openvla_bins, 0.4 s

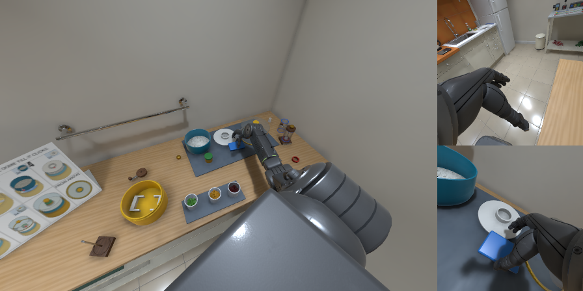R 107 -25 899, -17 68 71, -25 -73 64, 71, tips 13 -3 104, 20 81 106, 5 81 105, -8 34 55, -18 33 50. L -461 357 269, -39 49 78, 24 -76 60, 81, tips 13 10 103, 18 -89 104, 3 -90 105, -11 -90 102, -24 -88 86. Base. Head -40 49. Camera 723, 0 -66 -75

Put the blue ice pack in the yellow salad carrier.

130 130 129 145 156 108 211 128 132 129 128 127 128 128 125 128 128 127 127 128 128 129 128 128 128 128 128 128 255 128 128 128 128 128 128 128 128 128 128 128 128 128 128 128 128 128 128 128 128
